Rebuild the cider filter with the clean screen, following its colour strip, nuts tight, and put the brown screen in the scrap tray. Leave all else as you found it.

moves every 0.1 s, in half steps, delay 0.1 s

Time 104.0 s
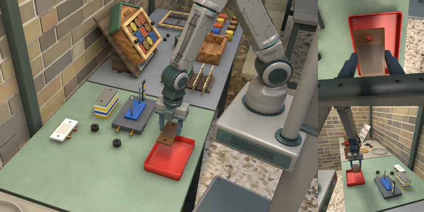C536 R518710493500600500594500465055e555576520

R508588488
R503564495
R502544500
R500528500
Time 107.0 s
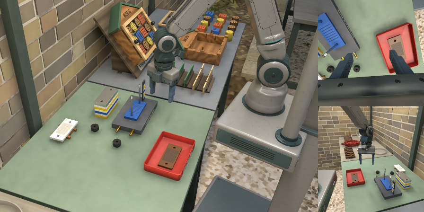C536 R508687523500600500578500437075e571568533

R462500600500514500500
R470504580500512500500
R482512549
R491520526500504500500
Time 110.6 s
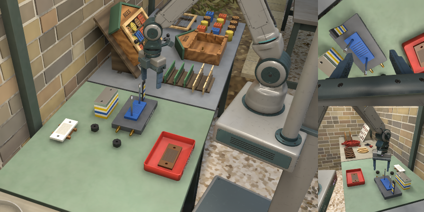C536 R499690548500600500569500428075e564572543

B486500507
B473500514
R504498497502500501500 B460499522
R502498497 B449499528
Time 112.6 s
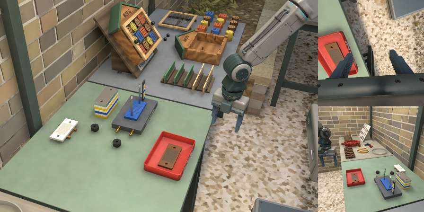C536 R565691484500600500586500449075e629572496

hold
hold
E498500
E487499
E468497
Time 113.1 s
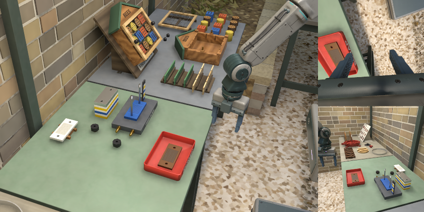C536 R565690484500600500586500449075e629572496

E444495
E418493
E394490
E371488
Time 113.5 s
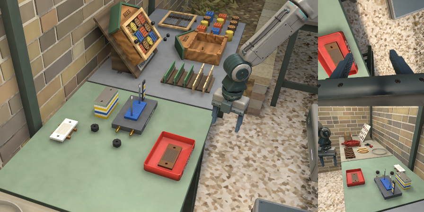C536 R565690484500600500586500449075e629572496

E352487
E335486
E322485
E312484
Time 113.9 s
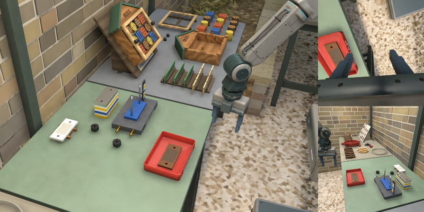C536 R565690484500600500586500449075e629572496

E307483
E306483
E309483
E315484
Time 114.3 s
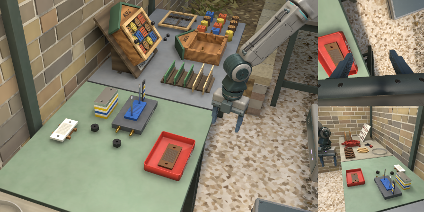C536 R565690484500600500586500449075e629572496

E326485
E340486
E358487
E379489
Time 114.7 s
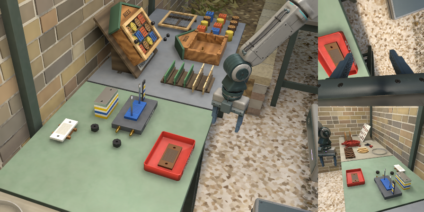C536 R565690484500600500586500449075e629572496

E402491
E427494
E454496
hold
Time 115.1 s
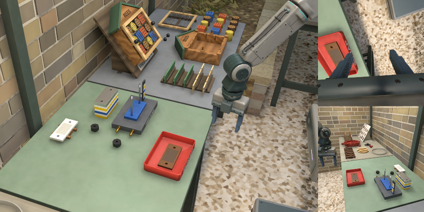C536 R565690484500600500586500449075e629572496

hold
hold
hold
hold
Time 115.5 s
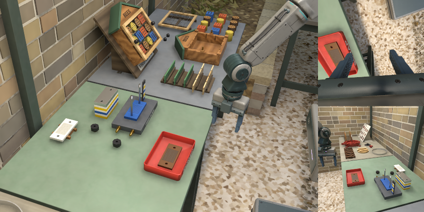C536 R565690484500600500586500449075e629572496

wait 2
B502500504
B505500513
B509500526
R499500498 B513500540
B517501552
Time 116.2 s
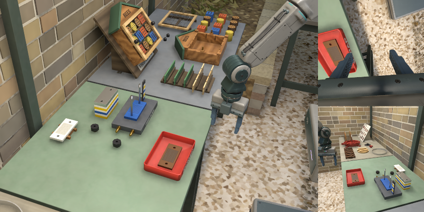C536 R563690479500600500588500453075e625572493

R499500498 B521501562
R499500498 B524502570
B526502575
B527502580
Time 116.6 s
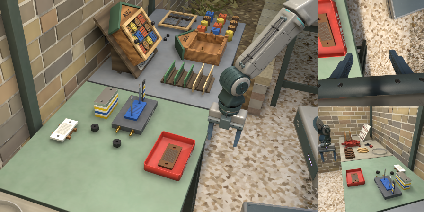C536 R558690458500600500595500469075e616572482

B528502582
R500500500 B528502584
B528502583
B527502579
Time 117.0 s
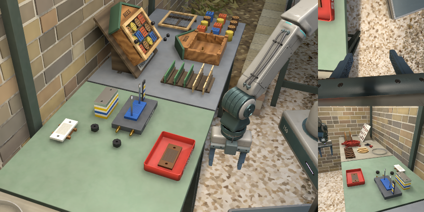C536 R557690433500600500599500489075e610572471

B525502573
B522502565
B519501555
B515501544
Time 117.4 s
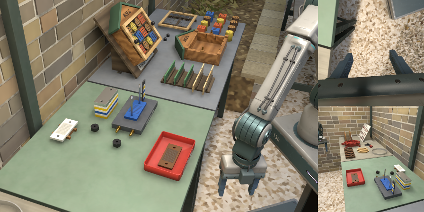C536 R562690406500600500599500512075e605572454

R500500502 B511501533
B507501522
R499500502 B504501508
R497500503 B508501493
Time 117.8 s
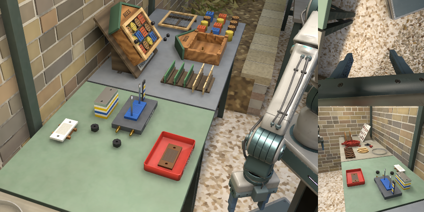C536 R565690397500600500598500520075e604572449

B519500477
B534499460
B546498443
R496502501 B556497432
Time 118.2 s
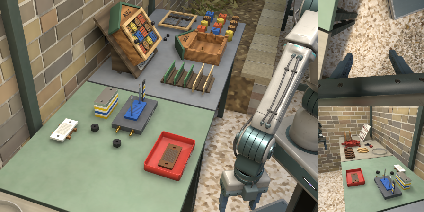C536 R556690398499600500599501516075e597572448

B563496424
R498500502 B568495419
B569494417
B566494420
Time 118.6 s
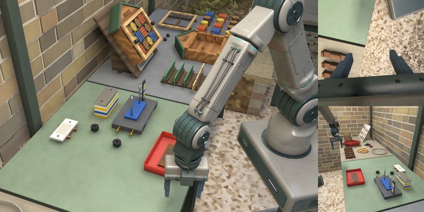C536 R513691412500600500600500494075e560572454

B561495428
B553496440
B543497453
B530498467
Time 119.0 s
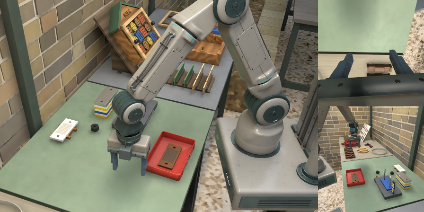C536 R479691433500600500597500474075e535572463

R504498499 B516499484
R505498497
hold
R502498500
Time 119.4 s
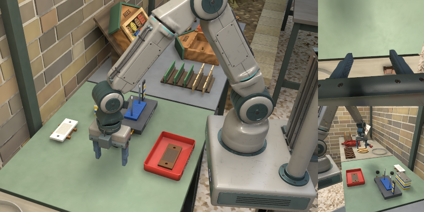C536 R472691438500600500595500470075e531572465

hold
hold
hold
R488506519 B500500500
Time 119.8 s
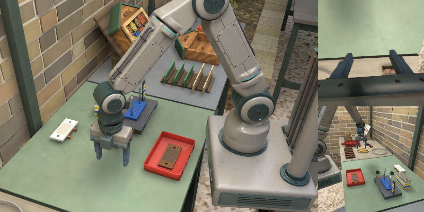C536 R472690438500600500596500470075e531572465

R472514541
R451524568
R439528587
R430534599
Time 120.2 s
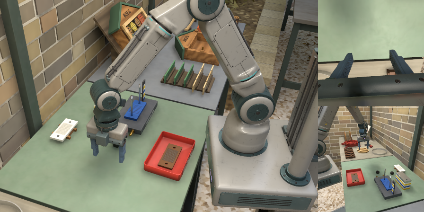C536 R467693445500600500596500470075e528574468

R425536606
R425536608
R424534609
R425534606500502500500
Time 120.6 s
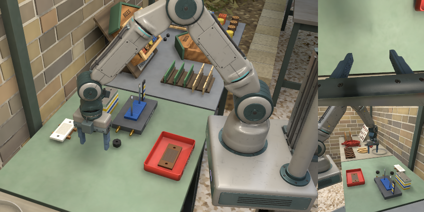C536 R453700466500600500596500470075e517582477

R425536606
R425536606
R423536607
R425536606
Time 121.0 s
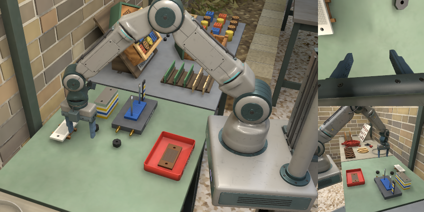C536 R438707488501600500595499470075e507594488

R425536606498502502500
R430534601
R435532594
R448528573
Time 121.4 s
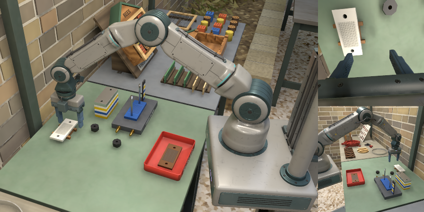C536 R423714509500600499595499469075e499611499

R463528553
R480530529
R490532512
R496522501
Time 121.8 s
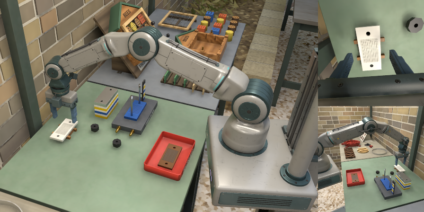C536 R415721521500600499595500469075e494627504

hold
R500500500
hold
hold
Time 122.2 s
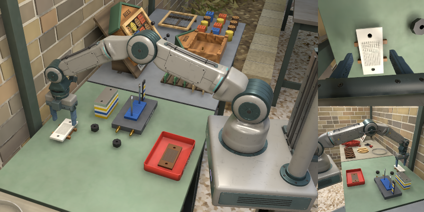C536 R415723521500600500595500469075e493628504

R500518498
R499538496
R501544496
R500532498
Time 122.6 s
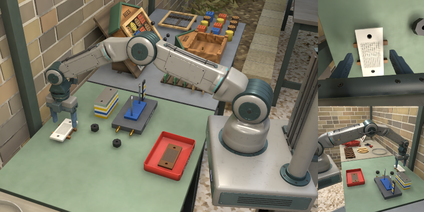C536 R415726520500600500595500469075e493630504

R500516500
hold
hold
R502500500500500500460
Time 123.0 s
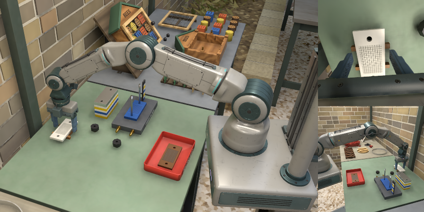C536 R415731520500600500595500469075e492633504

R502500500500500500460
R500500500500500500460
R500498500500500500490
R500500500500500500490
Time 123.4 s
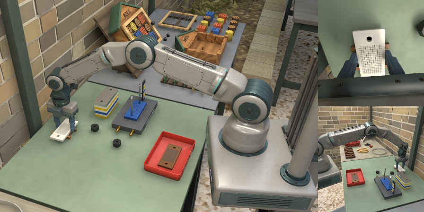C536 R415731520500600500595500469055e492633504

R500500500500500500490
R500500500
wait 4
R504480501
R511460504
R531444512
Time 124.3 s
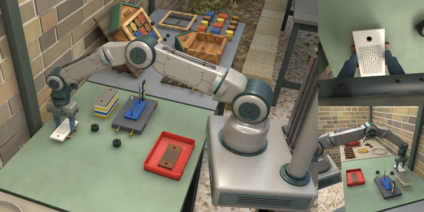C536 R415729520500600500595500469055e493629504

R556440521
R578430530
R592422535
R600418537
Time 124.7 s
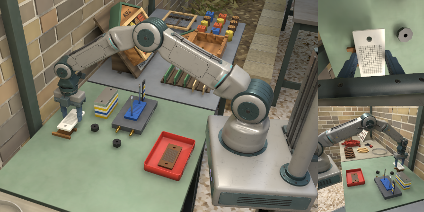C536 R425718524500600500595500469055e500615507

R603420539
R605424539
R607430540
R614442543
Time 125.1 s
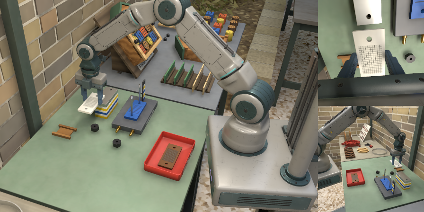C536 R448701533499600500595501469055e520590510

R617454546
R616474544
R607488542
R587500534
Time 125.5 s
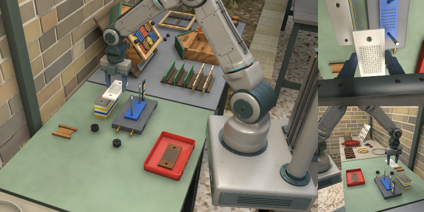C536 R471693541499600500595500469055e536579511

R565506525
R538518514
R518524506
R505520503
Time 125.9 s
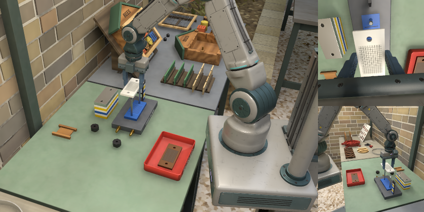C536 R483694546500600500595500469055e540577512

R500508500502500500500
hold
hold
hold
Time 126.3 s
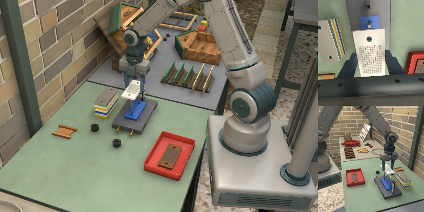C536 R483696546500600500595500469055e539578513

R507500513
R511500524500498500500
R512500526
R508504517
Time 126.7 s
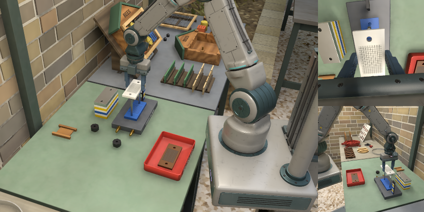C536 R485697549500600500595500470055e540579515

R504510507
R501516504
R500520502
R500522500
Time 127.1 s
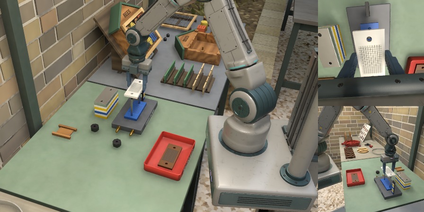C536 R485699551500600500595500470055e539580516

R500524498
R500522500
R500514500
hold
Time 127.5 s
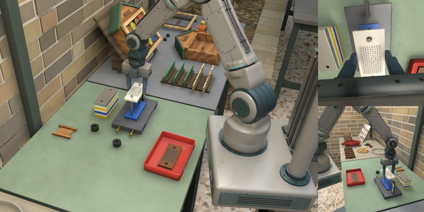C536 R485703551500600500595500470055e538582517

hold
hold
R500518500
R500538500
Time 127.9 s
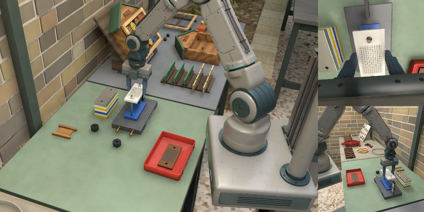C536 R485704551500600500595500470055e538582518

R500560498
R500568500
R500568500
R500560502
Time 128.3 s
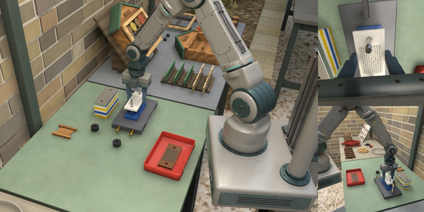C536 R485716550500600500595500470055e533587521

R500542500
R500526498
R500510500
hold
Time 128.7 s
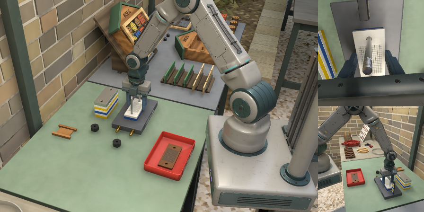C536 R485723550500600500595500470055e529593524

hold
R500504500500500500520
hold
R500502500
hold
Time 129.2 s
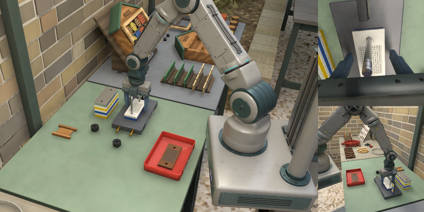C536 R485724551500600500595500470075e529593524

hold
hold
R500478500
R500454500
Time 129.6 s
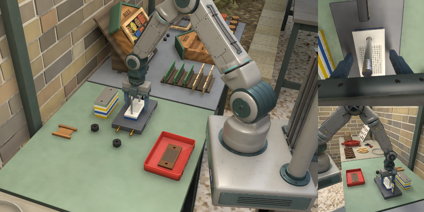C536 R485724551500600500595500470075e529593524

R500426500
R502410500
R500398500
R500400500
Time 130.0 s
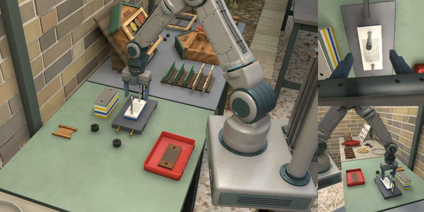C536 R485709551500600501595500470075e535586520

R490412502
R481430506
R458454515
R439474520
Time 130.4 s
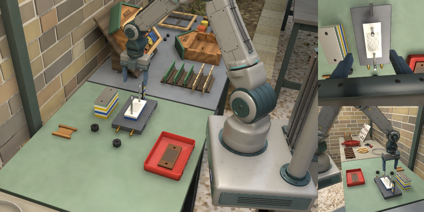C536 R481691552500600500595500470075e541578515

R412494527
R397508533
R397532533
R408552528
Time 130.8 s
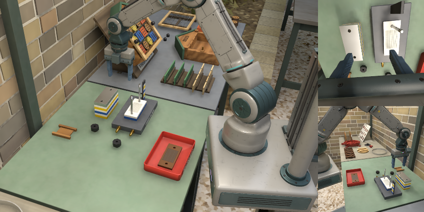C536 R465691557500600500595500470075e533585518

R435568520500502500500
R458572513
R481564506
R493546504500500502500
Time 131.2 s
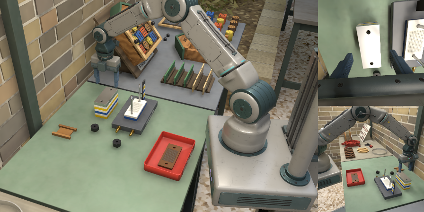C536 R453704561501600500595499469075e520600524

R500524500
R502508500
hold
hold
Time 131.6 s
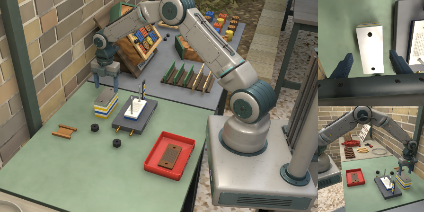C536 R453709561500600500595500469075e518604525

R502522500
R502548500
R502576500500498500500
R500588500
R500584500
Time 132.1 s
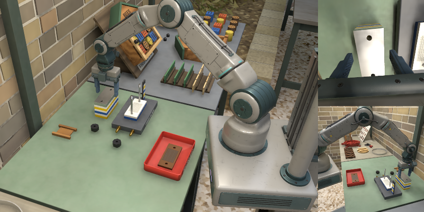C536 R453719561500600500595500470075e515611528

R500570500
R500550500
R500532498
R500516500
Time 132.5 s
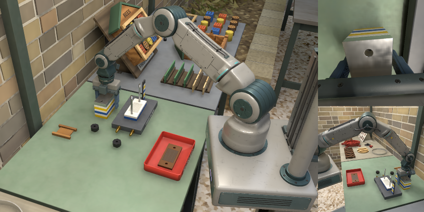C536 R453732561500600500595500470075e513618529

hold
hold
R500498500500500500460
R500498498500500500460
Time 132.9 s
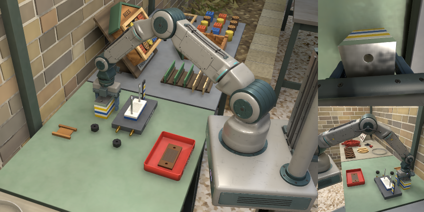C536 R453734561500600500595500470074e512618529

R500500498500500500460
R500500500500500500490
R500500500500500500490
R500500500500500500490
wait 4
R500486500
R500468500
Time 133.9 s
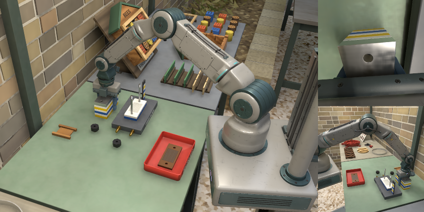C536 R453733561500600500595500470056e512618529

R500442500
R502426500
R500418500e517452482
R500424500
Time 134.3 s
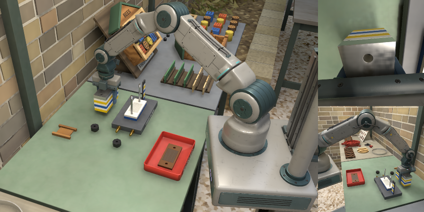C536 R453721561500600500595500470056e515610527

R500440498
R502458500
R500478500
hold
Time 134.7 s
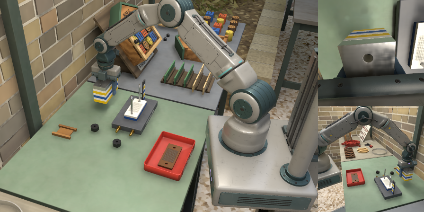C536 R453713561500600500595500470056e517605525

hold
R500496500
hold
R505486497
R517468492
